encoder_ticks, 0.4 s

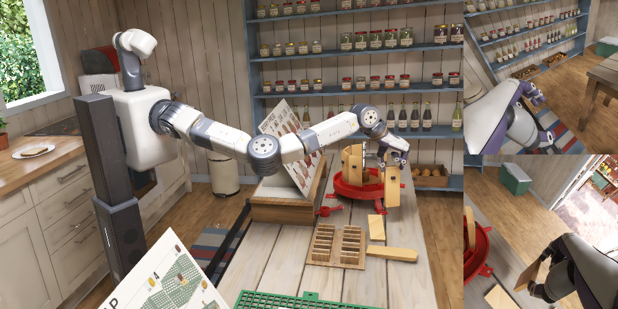R joints 32 71 -6 61 59 -67 15, 519 -742 217, 6 7 -100, 78 -63 0, 26, tips 15 17 124, 14 74 125, 7 43 67, -10 41 61, -21 40 55. L joints 16 83 -23 122 60 -39 65, 520 316 212, 20 -46 -86, -97 -20 -12, 53, tips 15 -13 124, 24 -81 126, 7 -81 125, -10 -40 66, -21 -39 60. Torso joints 700. Base. Camera -622 -1339 744, 59 73 -34, 75 -66 -11
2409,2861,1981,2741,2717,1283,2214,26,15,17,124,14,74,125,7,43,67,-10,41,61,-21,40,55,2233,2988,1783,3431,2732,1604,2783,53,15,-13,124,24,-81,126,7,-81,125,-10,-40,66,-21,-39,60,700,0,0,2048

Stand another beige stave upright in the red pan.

2517,2815,1920,2844,2639,1185,2315,12,15,24,123,15,67,125,6,43,68,-10,41,61,-21,40,55,2233,2988,1783,3431,2732,1605,2783,53,14,-13,124,24,-81,126,6,-81,125,-10,-41,66,-22,-39,59,700,0,0,2048
